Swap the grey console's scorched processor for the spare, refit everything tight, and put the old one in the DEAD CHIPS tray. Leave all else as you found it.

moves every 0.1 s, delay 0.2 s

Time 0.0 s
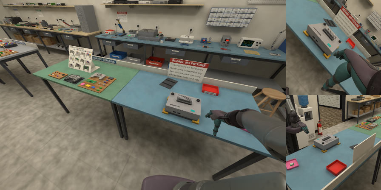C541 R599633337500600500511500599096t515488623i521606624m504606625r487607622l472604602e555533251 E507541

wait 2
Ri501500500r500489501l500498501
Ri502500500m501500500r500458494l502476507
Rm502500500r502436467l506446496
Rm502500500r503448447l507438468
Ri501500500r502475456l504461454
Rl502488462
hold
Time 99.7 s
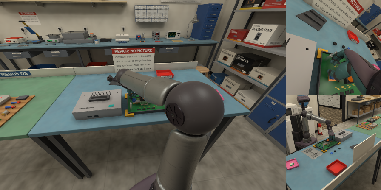C537 R483608386500600501528499596023t519529624i524567625m506567625r490540566l479539559e524535285 E476537

R502500494499497500500t494493500
R504500490500494500500t494495500
R507500487500487500500
R511500488500481500500t494498500
R514500493499477500500t493500499
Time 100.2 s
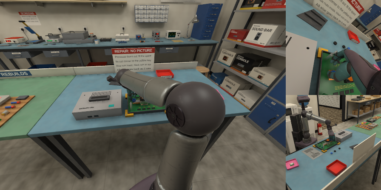C537 R483608384500600500525500597029t517523625i524567625m506567625r490540566l479539559e524534282 E476537

R516500500500476500500t494503499
R514499507500479500500t495505499
R511499512501483500500t498507499
R507499514501492500500t500507499
R502500516500501500500t502506499
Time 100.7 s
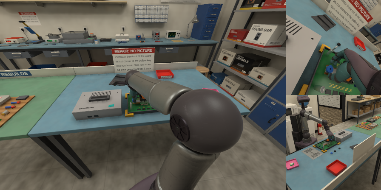C537 R487608384500600500495500600029t510523624i524567625m506567625r490540566l479539559e524534278 E476537

R497499514500510500500t503504500
R492499511500517500500t504501500
R490499505500522500500t504499501e499503518
R487499500501524501500t505499501
R487499493501522501500t506497501
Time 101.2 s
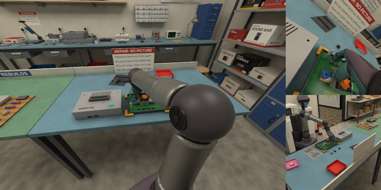C537 R487608389501600499503501600024t511528624i524567625m506567625r490540566l479539559e525534284 E476537

R489500488501517500500t507495501
R493501483500508500500t506492502
R499501481500499499500t503490502
R505501483500490500500t499489502
R510500486500483500500t496490501
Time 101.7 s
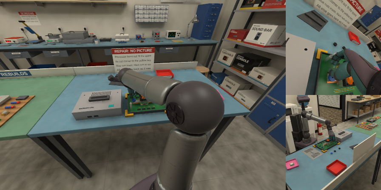C537 R483608386500600500526500597020t520532623i524567625m506567625r490540566l479539559e524534284 E476537

R513500492500478500500t494492501
R515500498500476500500t492495500
R514500505500479500500t492499500
R513499511500483500500t492503499
R508499515500492500500t494507499
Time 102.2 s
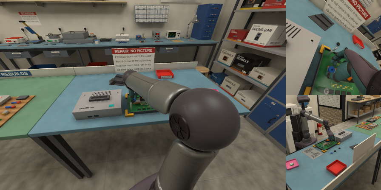C537 R486608383500600500503500600034t518518625i524567625m506567625r490540566l479539559e524534277 E476537

R503499516500500500500t498508499
R496499514501510500500t501507499
R492500511500517500500t503505500
R489499506501522500500t505504500
R487500500500524500500t506502500
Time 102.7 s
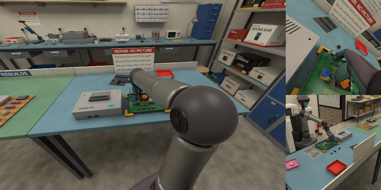C537 R488608388500600499498501600028t510524624i524567625m506567625r490540566l479539559e525534282 E476537

R487500493501522500500t508500501
R489500487501517500500t508497501
R494500483501508500500t507493502
R499500481500500500500t504491502
R505501483500490500500t500490502
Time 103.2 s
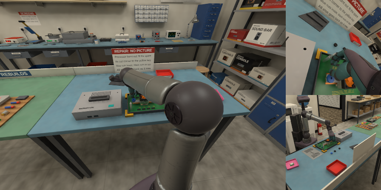C537 R483608388500600500525500597018t517534623i524567625m506567625r490540566l479539559e523535285 E476537

R509501486500483500500t496490502
R513501492500478500500t494491501
R515500498500476500500t492494500
R515500505500479500500t490498500
R513499511500484500500t490502499
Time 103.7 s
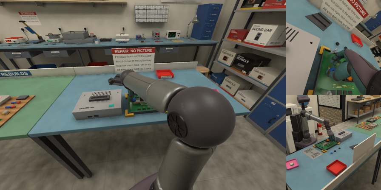C537 R485608383500600500509500600031t522521625i524567625m506567625r490540566l479539559e524534278 E476537

R508499514500492500500t492506499
R504499516500501500500t496509499
R497499514500510500500t500508499
R493500511501517500500t503506499
R489500506501522500500t504505500
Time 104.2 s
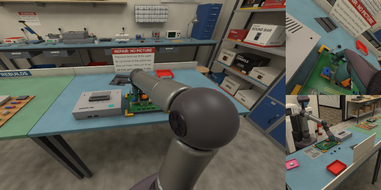C537 R488608387500600499494501600029t510522624i524567625m506567625r490540566l479539559e524534281 E476537

R487500500501524500500t506503500
R487500493500521500500t507501501
R489500488500517500500t508497501
R493500488500511500500t507493502
Rt504490502
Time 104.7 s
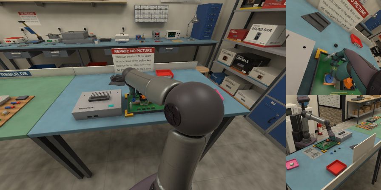C537 R484608388500600500523500597017t514535623i524567625m506567625r490540566l479539559e522535285 E476537

R499500494t501489502
Rt499490502
Rt497492501
Rt497496500
Rt496498500
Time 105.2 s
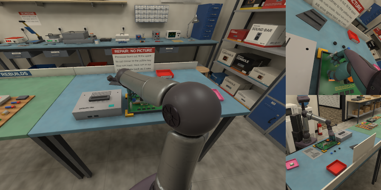C537 R483608386500600500528500596028t519524625i524567625m506567625r490540566l479539559e522535285 E476537

R502500495500497500500t496500500
R504500490500494500500t496501500
R507500487500487500500t496502499
R511499488500482500500t495501499
R514499493500478500500t494501499
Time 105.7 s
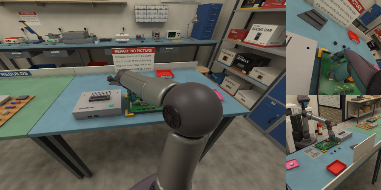C537 R483608385500600500525500597028t518524625i524567625m506567625r490540566l479539559e523534282 E476537

R516499499501476500500t493502500
R515499506501479500500t492505499
R513499512501484500500t493507499
R508499516501492500500t496509499
R503499517500500500500t500508499
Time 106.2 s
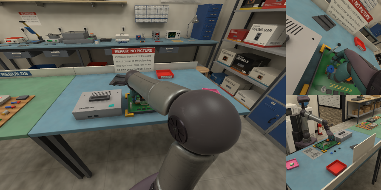C537 R487608383500600500497500600031t512520625i524567625m506567625r490540566l479539559e524534277 E476537

R497499515500510500500t502504499
R492499511500517500500t503502500
R489500505500522500500t504498500
R487499500501524500500t505497501
R488499493501521500500t506495501
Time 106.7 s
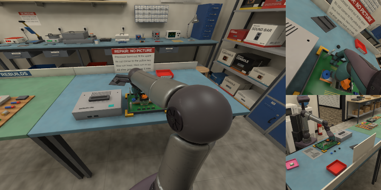C537 R487608389500600499504501600023t510529623i524567625m506567625r490540566l479539559e523534283 E476537

R490500487501517500500t505493502
R496500483500508500500t502492502
R501501482500500500500t499492502
R506500484500490500500t498494501
R510500488500482500500t496496500
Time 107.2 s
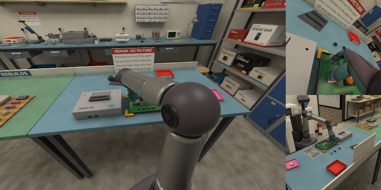C537 R483608386500600500526500597025t519527625i524567625m506567625r490540566l479539559e522534283 E476537

R513500494500477500500t496499500
R515499500500476500500t495502499
R514499506500479500500t495505499
R511499511501484500500t497507499
R506499514501492500500t500507499
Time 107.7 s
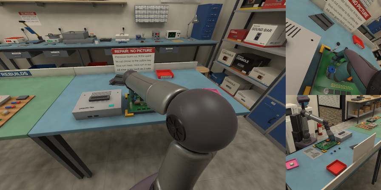C537 R486608383500600499502501600033t515519625i524567625m506567625r490540566l479539559e523534277 E476537

R501499516501501500500t501506499
R496499514500510500500t502506499
R492499511500518500500t503504499e500503519
R490500505500522500500t504502500
R488500500501524500500
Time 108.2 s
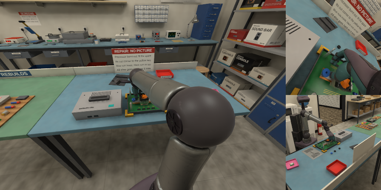C537 R487608388500600500498500600024t512528624i524567625m506567625r490540566l479539559e523534282 E476537

R488500493501521500500t504496501
R490500487501517500500t503494502
R495500483500508500500t502492502
R501500482500500500500t499492502
R506498480500490500500t498493501
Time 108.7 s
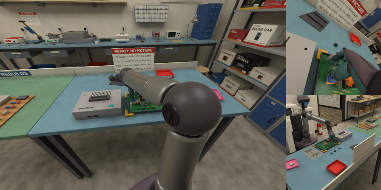C537 R483608387500600500525500597021t518531624i524567625m506567625r490540566l479539559e522534284 E476537

R509496480500483500500t496496500
R509496484500484500500t496499500
Rt496501500
Rt498503500
Rt500507499i500496500m500495500
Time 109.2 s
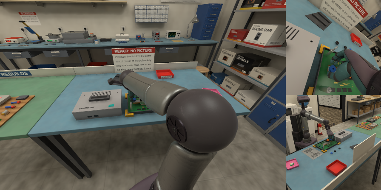C537 R485607381500600500512500599029t516523625i524567625m506567625r490540566l479539559e523533275 E476537

Rt500508499
Ri500495500m500495500
Rt500499500i500498500m500495500
Rt501502499m500498499
Rt502511497i499495499m500496498r500500498l500500499
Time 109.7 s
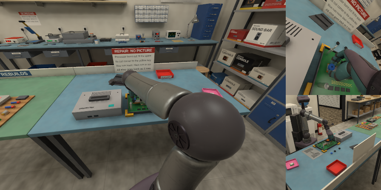C537 R485607380500600500509500600020t514529624i524564626m506563626r490540566l479539559e523533275 E476537

Rt502520494i499492497m499493496r500500497l501500497
Rt502522493i498490497m499491496
R500500500500499500500i498489496r500500497
R500500499500488500500r500500497l501500498
R500500499500474500500l500500498
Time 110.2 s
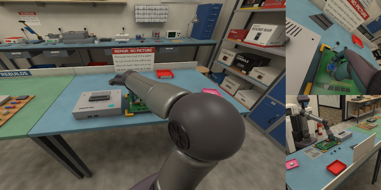C537 R485607380500600500509500600016t515530624i524563625m506561625r490540563l479539557e523533275 E476537

R501499499500464500500r500500497l500500498
R501498500500463500500l500500498
R501497500501467500500r500501497l500501498
R501496500501471500500
R501496500501475501500
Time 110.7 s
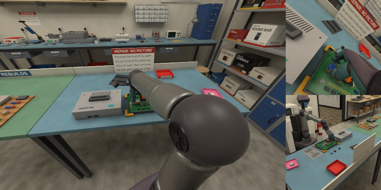C537 R485607380500600499475501597016t514531624i523563625m506561625r491540559l479540554e523533273 E476537

R501497500500482501500r499501499l500501498
R501498500
hold
Rr500501499l500501499
hold
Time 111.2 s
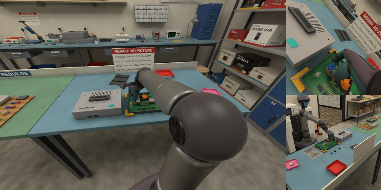C537 R485606380500600500450500586016t514531624i524563625m506561625r490541557l478541551e524533275 E476537

hold
R501496499
R501490500
R500476501
R499463505501501500500
R497453519501505500500
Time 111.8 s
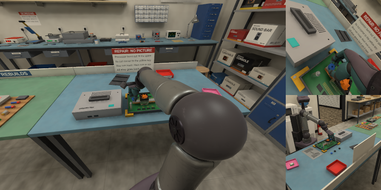C537 R485605380500600499449500586016t514531624i524563625m506561625r490542556l478542551e524533275 E476537

R494451536500509500500
R492464555500514500500
R489481568500517500500
R488503574500519500500
R488519575500519500500
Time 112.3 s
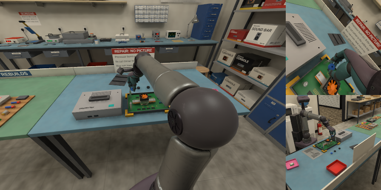C537 R483589392500600500458500591016t514531624i524563625m506561625r490542556l478542551e524535286 E476537

R488534570501517500500
R489545562501516500500
R492550548501512500500
R494550535501509500500
R497544521
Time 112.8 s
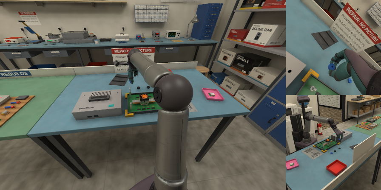C537 R478598419500600499480501598016t514531624i524563625m506561625r490542556l478542551e517544311 E476537

R499536511501503500500
R500527504
R500520500
R500512499
hold
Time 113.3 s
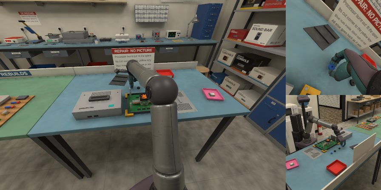C537 R477614426500600500487500599016t514531624i524563625m506561625r490542556l478542551e515548317 E476537

hold
hold
Rt502515496i499491498m500494498r500501500
Rt501505499i500497499m500498499
R501499500t500499500i500501500m500501500r500499500
Rt500497500i500503500m500503500r500499500
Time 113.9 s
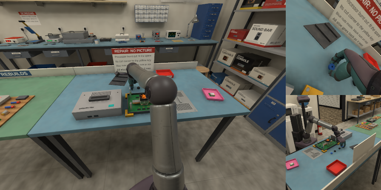C537 R477616426500600500487500599017t514530624i524563625m506561625r490543556l478542551e514548318 E476537

Rt500495500i500505500m500505500
R500496499t500492500i500509500m500511500r500499504l500498504
R501481498t501494500i500506500m500509500l500499503
R502464496m500505500r500499508l501498506e505495494
R508448486l500499502e510488483
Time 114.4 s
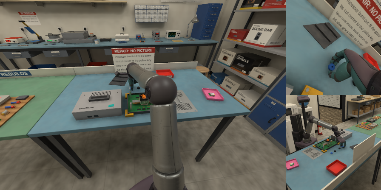C537 R477616426500600500487500599032t514523624i524570625m506569625r490541558l478541552e515548317 E476537

R515442473t500495500i500505500m500505500l501498503
R525448456t500483500i500517500m501517500r500500502l501499503
R531459443l501500504
R536475434r500500501l500500502
R538487430m500504500l500500501
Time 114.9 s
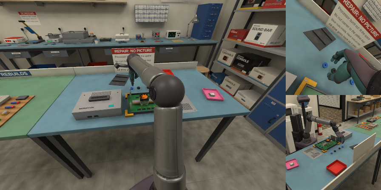C537 R481598418500600500487500599055t515512624i524582626m506582625r490540565l479539558e520541305 E476537

R539498428
R539506429
R533517440
R525524454
R516522472
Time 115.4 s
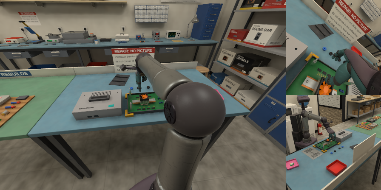C537 R496594391500600501487499599070t515504624i524589625m506589625r490540566l479539559e523534276 E476537

hold
hold
hold
hold
hold
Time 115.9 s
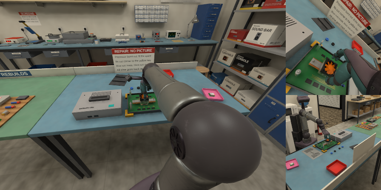C537 R501600382500600500487500599070t515504624i524589625m506589625r490540566l479539559e523533269 E476537

hold
R500508500
R500516499
R500520499
R500518499t500507500i500495500m500495500
R500513499
R501509499t500507500i500495500m500495500
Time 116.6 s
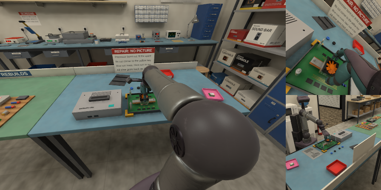C537 R501605382500600500487500599069t515504624i524589625m506589625r490540566l479539559e523533270 E476537

R501505499t500505500i500495500m500495500
Rt500505500i500495500m500495500
Rt500504500i500495500m500495500
Rt500500501i500499500m500499500
Rt501509499i499495499m500496499r500500499l500501499
